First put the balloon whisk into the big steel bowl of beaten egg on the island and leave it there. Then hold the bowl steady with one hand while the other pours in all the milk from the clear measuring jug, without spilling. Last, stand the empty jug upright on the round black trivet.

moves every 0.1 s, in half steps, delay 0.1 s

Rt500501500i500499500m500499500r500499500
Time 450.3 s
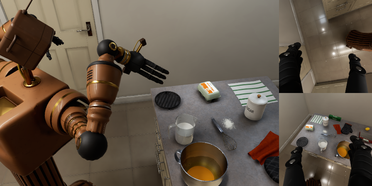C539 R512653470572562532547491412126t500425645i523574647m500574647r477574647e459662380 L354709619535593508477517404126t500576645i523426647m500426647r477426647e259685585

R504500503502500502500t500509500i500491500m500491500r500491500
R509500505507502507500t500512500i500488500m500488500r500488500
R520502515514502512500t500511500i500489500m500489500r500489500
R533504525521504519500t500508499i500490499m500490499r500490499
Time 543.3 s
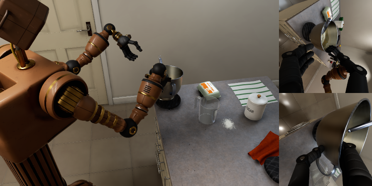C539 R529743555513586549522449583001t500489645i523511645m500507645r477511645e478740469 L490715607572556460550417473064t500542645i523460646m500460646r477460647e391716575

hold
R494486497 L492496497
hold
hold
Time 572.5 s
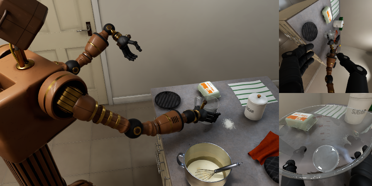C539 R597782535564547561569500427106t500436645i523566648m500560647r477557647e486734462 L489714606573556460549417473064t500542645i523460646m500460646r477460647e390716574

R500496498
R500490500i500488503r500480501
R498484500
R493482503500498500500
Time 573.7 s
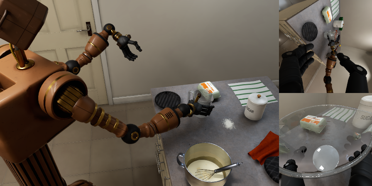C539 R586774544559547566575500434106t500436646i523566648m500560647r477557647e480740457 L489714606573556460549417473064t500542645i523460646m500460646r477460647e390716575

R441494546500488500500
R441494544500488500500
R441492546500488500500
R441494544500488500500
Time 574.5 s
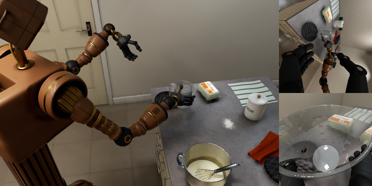C539 R559771565546547576586500448106t500436646i523566648m500560647r477557647e469748462 L489714606573556460549417473064t500542645i523460647m500460646r477460647e390716575

R443494542500488500500
R448498539500488500500
R452502536500490500500
R459506530500492500500
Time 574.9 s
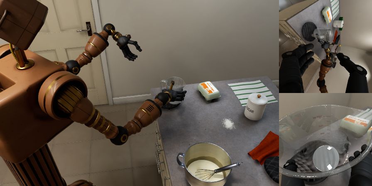C539 R547771574539547579590499456106t500436646i523566648m500560647r477557647e464750467 L489714606573556460549417473064t500542645i523460646m500460646r477460647e390716574

R466508525502492500500
R475510519
R482512514500496502500
R487512508
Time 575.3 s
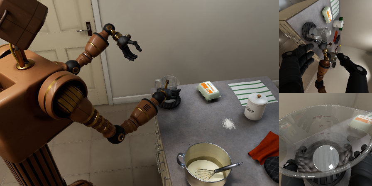C539 R540774579535547581592500460106t500436646i523566648m500560647r477557647e461751470 L489714606573556460549417473064t500542645i523460647m500460646r477460647e390716574

R493512505
R496512501
R498508500
R500504498
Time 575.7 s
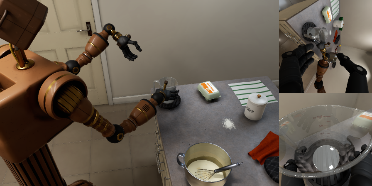C539 R539777580534547581592500461106t500436646i523566648m500560647r477557647e460752470 L489714606573556460549417473064t500542645i523460646m500460646r477460647e390716574

R500500498
hold
hold
hold
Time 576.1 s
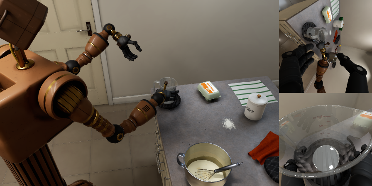C539 R539777580534547581592500461106t500436646i523566648m500560647r477557647e460752470 L489714606573556460549417473064t500542645i523460647m500460646r477460647e390716575

R500500500t500518502i500493502m500489501r500488501
Rt500502500i500499500m500499500r500499500
Rt500499500i500501500m500501500r500501500
Rt500498500i500502500m500503500r500503500
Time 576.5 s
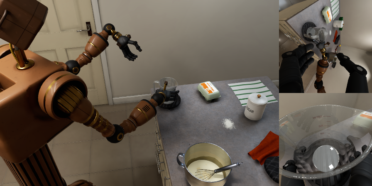C539 R539777580534547581592500461109t500434645i523567647m500561647r477558647e460752470 L489714606573556460549417473064t500542645i523460647m500460646r477460647e390716575

Rt500497501i500503501m500504501r500504501
Rt500494500i500504500m500508500r500510500
Rt500491500i500504500m500510500r500513500
Ri500503500
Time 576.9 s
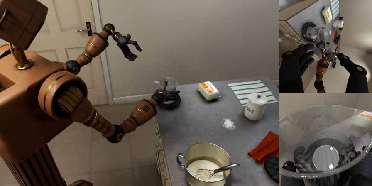C539 R539777580534547581592500461121t500429645i523572647m500568647r477566647e460752470 L489714606573556460549417473064t500542645i523460646m500460646r477460647e390716574

Rt500496500i500502500r500506500
hold
Rt500501500i500499500
hold
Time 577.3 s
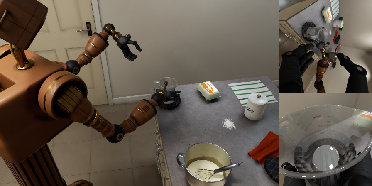C539 R539777580534547581592500461126t500423645i523575647m500574647r477574647e460752470 L489714606573556460549417473064t500542645i523460647m500460646r477460647e390716574

R498498498
R497496493
R494492487
R491486478
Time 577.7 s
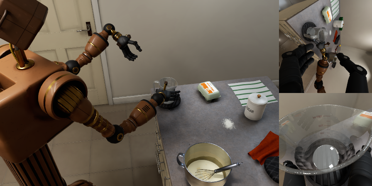C539 R538777579534547581592500461126t500425645i523574647m500574647r477574647e460752469 L489714606573556460549417473064t500542645i523460646m500460646r477460647e390716574

R488480470
R483474463
R482470459
R480462457
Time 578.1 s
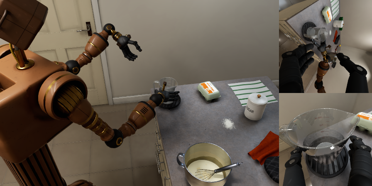C539 R535772572534547581592500461126t500425645i523574647m500574647r477574647e459754460 L489714606573556460549417473064t500542645i523460647m500460646r477460647e390716575

R482454457
R482448457
R482442459
R481438461
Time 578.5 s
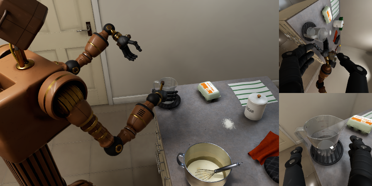C539 R531762562534547581592500461126t500425645i523574647m500574647r477574647e461753447 L489714606573556460549417473064t500542645i523460646m500460646r477460647e390716575

R485440465
R488450470
R491464478
R494476487
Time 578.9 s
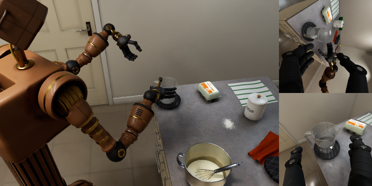C539 R528750555534547581592500461126t500425645i523574647m500574647r477574647e466749438 L489714606573556460549417473064t500542645i523460647m500460646r477460647e390716575

R495486493
hold
R500498500
hold
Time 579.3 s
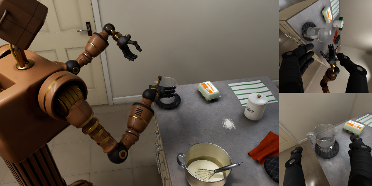C539 R527747554534547581592500461126t500425645i523574647m500574647r477574647e467748436 L489714606573556460549417473064t500542645i523460647m500460646r477460647e390716575

R500498498
hold
hold
hold
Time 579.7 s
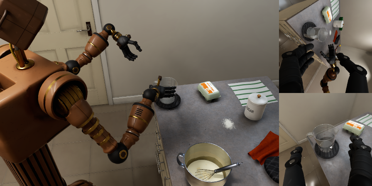C539 R528747554534547581592500461126t500425645i523574647m500574647r477574647e467748436 L489714606573556460549417473064t500542645i523460646m500460646r477460647e390716574

hold
hold
hold
hold
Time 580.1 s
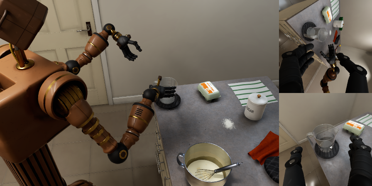C539 R528747554534547581592500461126t500425645i523574647m500574647r477574647e467748436 L489714606573556460549417473064t500542645i523460646m500460646r477460647e390716574

hold
hold
hold
hold
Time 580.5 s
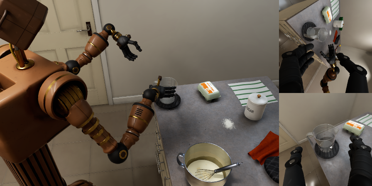C539 R528747554534547581592500461126t500425645i523574647m500574647r477574647e467748436 L489714606573556460549417473064t500542645i523460647m500460646r477460647e390716574

hold
hold
hold
hold
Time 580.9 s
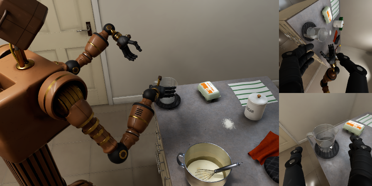C539 R528747554534547581592500461126t500425645i523574647m500574647r477574647e467748436 L489714606573556460549417473064t500542645i523460647m500460646r477460647e390716574

hold
hold
hold
hold
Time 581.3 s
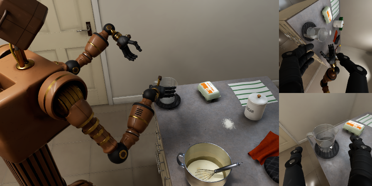C539 R528747554534547581592500461126t500425645i523574647m500574647r477574647e467748436 L489714606573556460549417473064t500542645i523460647m500460646r477460647e390716574

done
